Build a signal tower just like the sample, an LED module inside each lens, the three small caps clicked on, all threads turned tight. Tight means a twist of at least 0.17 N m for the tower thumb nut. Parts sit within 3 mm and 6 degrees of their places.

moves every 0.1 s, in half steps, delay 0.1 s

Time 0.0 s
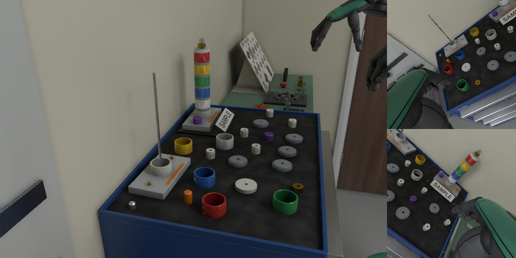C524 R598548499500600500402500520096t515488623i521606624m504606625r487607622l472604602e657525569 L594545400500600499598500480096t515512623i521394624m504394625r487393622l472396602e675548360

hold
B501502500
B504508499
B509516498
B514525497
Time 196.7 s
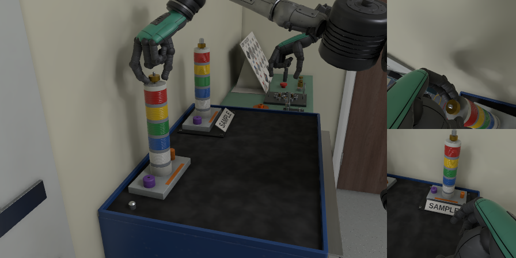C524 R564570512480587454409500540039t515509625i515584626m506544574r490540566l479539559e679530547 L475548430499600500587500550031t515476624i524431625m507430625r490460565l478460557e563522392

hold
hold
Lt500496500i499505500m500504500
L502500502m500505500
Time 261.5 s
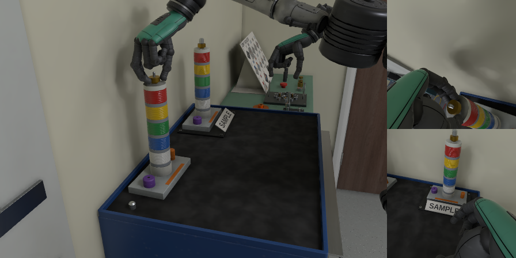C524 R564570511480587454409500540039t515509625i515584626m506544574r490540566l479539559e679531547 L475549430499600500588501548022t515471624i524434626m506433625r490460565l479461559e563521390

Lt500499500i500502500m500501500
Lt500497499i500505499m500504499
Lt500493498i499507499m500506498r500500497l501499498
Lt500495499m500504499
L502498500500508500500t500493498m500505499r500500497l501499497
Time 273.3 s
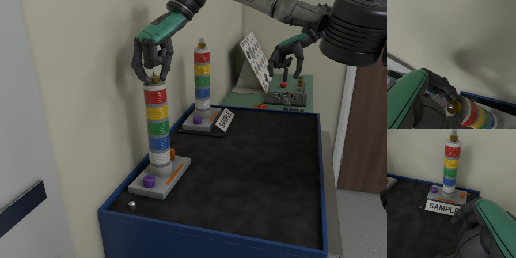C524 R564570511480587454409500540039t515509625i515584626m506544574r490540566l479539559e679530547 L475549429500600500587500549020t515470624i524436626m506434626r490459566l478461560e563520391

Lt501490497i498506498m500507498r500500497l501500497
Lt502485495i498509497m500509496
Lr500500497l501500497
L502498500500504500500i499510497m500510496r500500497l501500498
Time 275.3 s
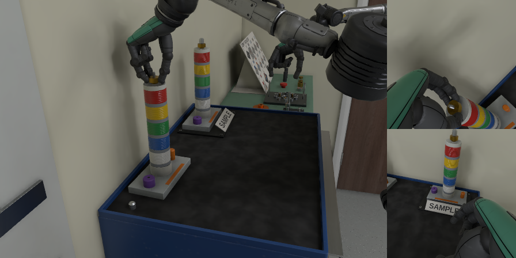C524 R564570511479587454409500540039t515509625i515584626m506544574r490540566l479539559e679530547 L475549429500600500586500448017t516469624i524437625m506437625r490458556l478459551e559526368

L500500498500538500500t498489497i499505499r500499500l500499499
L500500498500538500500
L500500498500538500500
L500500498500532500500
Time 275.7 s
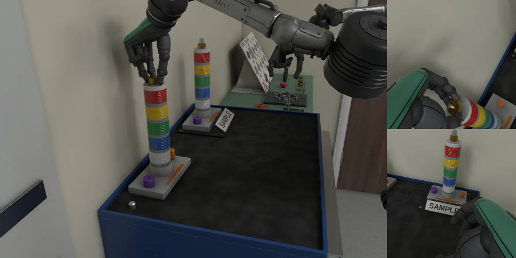C524 R564570511479587454409500540039t515509625i515584626m506544574r490540566l479539559e679530547 L475549429500600500567500426017t516469624i524437625m506436625r490457556l478458551e559526371

L500500498500518500500t498490497
hold
Li499506498
Lt498488496i499507498
Lt498486496i499508498m500506498
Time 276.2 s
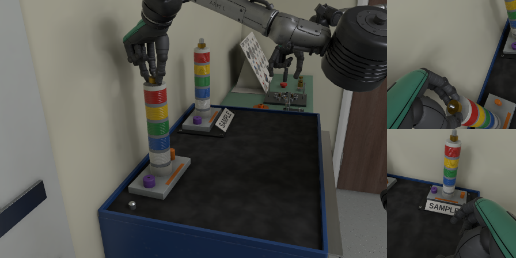C524 R564570511479587454409500540039t515509625i515584626m506544574r490540566l479539559e679530547 L475549429500600501558501419017t516469624i524437625m506436625r490457556l478458551e559525375

hold
L500500498500496500500t499494498i499503499m500503499
L500500498500490500500t500501500i500499500m500500499
L500500498500482500500t500501500i500499500m500499500
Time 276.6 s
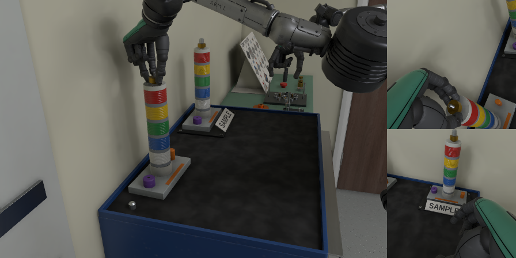C524 R564570512479587454409500540039t515509625i515584626m506544574r490540566l479539559e679530547 L475549429500600501560501420018t516469624i524437625m506436625r490457556l478458551e559525374

L500500500500474500500t500502500i500498500m500498500
L500498500500454500500t500502500i500498500m500498500e498496472
L502498500500430500500t500504500i500496500m500496500
L502498502500418500500m500497500
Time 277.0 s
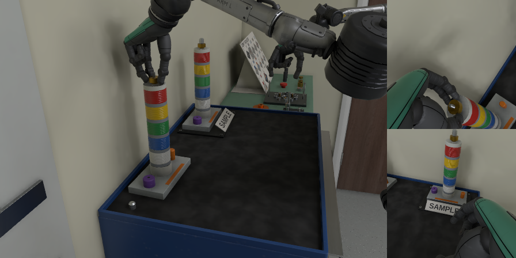C524 R564570511479587454409500540039t515509625i515584626m506544574r490540566l479539559e679530547 L475548428500600500580500441023t516472624i525434625m506433625r490457556l478458551e559526369

L503500506500414502500i500497500r500501501l500501501
L501498506500414502500i499499500m500499500r500501504
L501498506500416502500t499501500i499499500l501502505
L501498504500418500500r500501507l501501504
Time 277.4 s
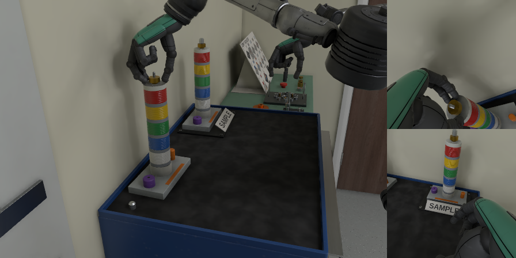C524 R564570511479587454409500540039t515509625i515584626m506544574r490540566l479539559e679530547 L475549429500600500600500501029t516474624i524431626m506431625r490458559l478459552e559523371

L502498502500420500500t499501500r500501505l501502504
L502498502498438500500r500501504l501502503
L502498502498470500500r500500502l501501503
Lr500500502
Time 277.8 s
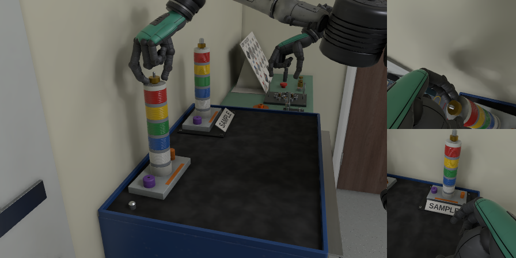C524 R564570512480587454409500540039t515509625i515584626m506544574r490540566l479539559e679530547 L475548430500600500587500549030t515475624i524430626m506430625r490460565l479462557e563520389

hold
Ll500499501
hold
Lt500499500i500503500m500502500
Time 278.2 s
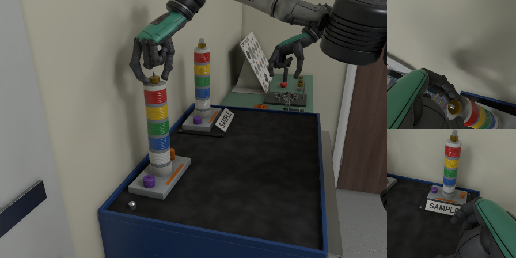C524 R564570511480587454409500540039t515509625i515584626m506544574r490540566l479539559e679530547 L475548429500600500587500550030t515475624i524430626m506430625r490460566l479461559e563520391

L502500502t500496500i500505500m500505500
L502500502i500505500
L502500500500502500500i500506500m500502500
L502498502500504500500t500497501i500501500m500499500
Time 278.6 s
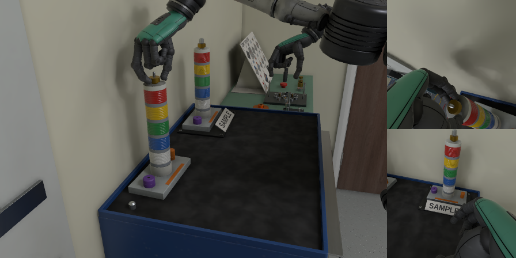C524 R564570511479587454409500540039t515509625i515584626m506544574r490540566l479539559e679530547 L475549430500600500587500549023t515472624i524434626m506434625r490460566l479461559e563520391

L502500502500504500500
Lt500496500
Lt500498499i499506499m500503499
Lt501492497i499509498m500506498r500500497l500500498
L500498500500502500500t501487495i498511497m500509497
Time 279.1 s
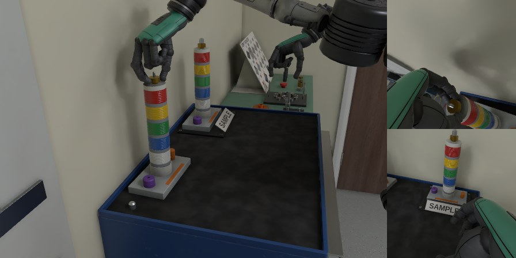C524 R564570511479587454409500540039t515509625i515584626m506544574r490540566l479539559e679530547 L475549430500600500588500548020t515468624i524434626m506432625r490460566l479461559e563520390

L502498500500516500500t501486495i498511497r500500497l501500497
L502498500500532500500m500508498r500500497e487498449
L502498500502538500500r500500497l501499498
L502498500502536498500r500500497l500500498
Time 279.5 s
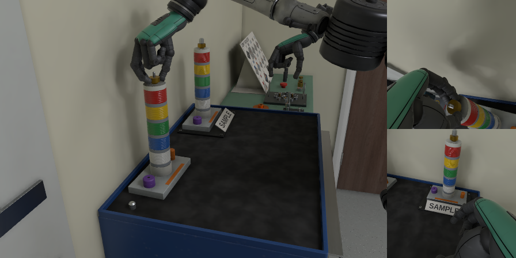C524 R564570511480587454409500540039t515509625i515584626m506544574r490540566l479539559e679530547 L475549430499600499593501537017t516468623i524436626m506435625r490460562l479461556e561520384

L502498500500528498500r500500497l500500498
L502498500500518500500
L502498500500514500500t498488496m500506497r500499497l500499498
L502498500500512500500t498486496i499510497m500507497
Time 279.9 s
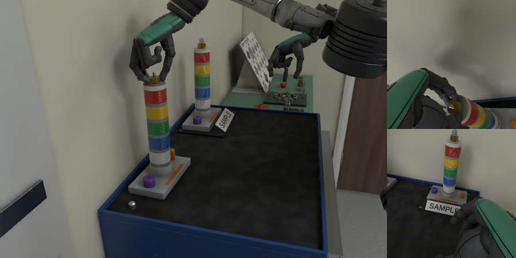C524 R564570511480587454409500540039t515509625i515584626m506544574r490540566l479539559e679530547 L475549429500600500599500517017t517468623i524436626m506435625r490460559l479461554e560521377

L502498500500512500500l500499498
L502498500500500500500r500499499l500499499
Lt497486495l500499499
hold
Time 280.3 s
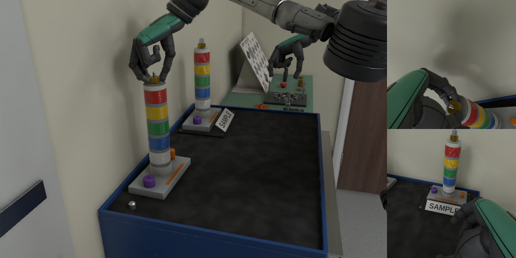C524 R564570511480587454409500540039t515509625i515584626m506544574r490540566l479539559e679530547 L475549429500600500599500511017t517468624i524437626m506435625r490459557l478459551e560522375

Lr499499499
hold
Lt498487496i498508498
L502498498500496500500t499494498i499504499m500503499
L502498498500490500500t500501500i501500500m500499500r501500500
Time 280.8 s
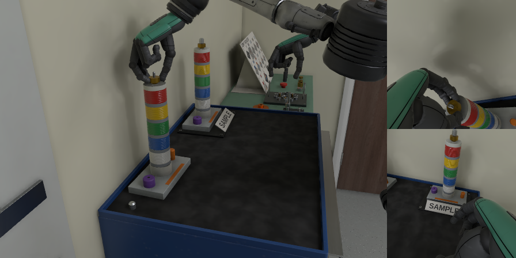C524 R564570511480587454409500540039t515509625i515584626m506544574r490540566l479539559e679530547 L475549429500600500599500512017t517468624i524437626m506435625r490458556l478458551e560522376

L502498498500482500500i500499500
L500498498502474500500t500501500i500499500m500499500
L500498500500464500500t500502500i499498500m500498500
L500498500500450500500t500503500i500497500m500497500
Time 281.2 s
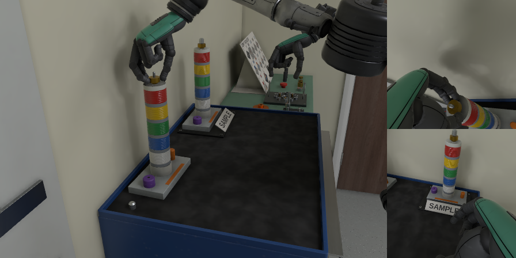C524 R564570511479587454409500540039t515509625i515584626m506544574r490540566l479539559e679530547 L475549429500600500596500528021t517470624i525435626m506433625r491458556l478458551e560521379

L500498502500458500500t499505500i499495499r499501502l500501501
L500500502498480500500r499502506l501502505
Lr500500505l500501504
Lt499502500r500501503l500501503
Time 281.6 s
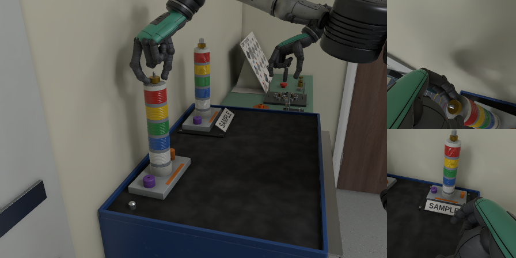C524 R564570512479587454409500540039t515509625i515584626m506544574r490540566l479539559e679530547 L475548430500600500587500550030t516475624i524430625m506430625r490459560l479460554e563520392

Lr500500502l500500502
Li500501500r500500502
Lr500500502l501500502
L500498498r500500502
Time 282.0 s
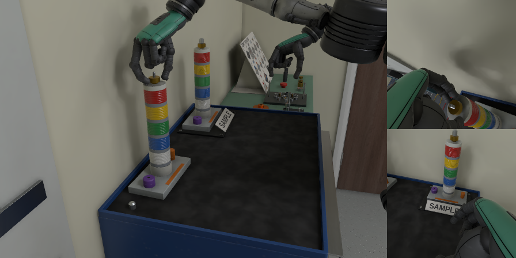C524 R564570511479587454409500540039t515509625i515584626m506544574r490540566l479539559e679530547 L475548429500600500587500550031t515476624i524430625m506430625r490459563l478460557e564520392

Lr500500502l500500502
Lr500500502
hold
hold
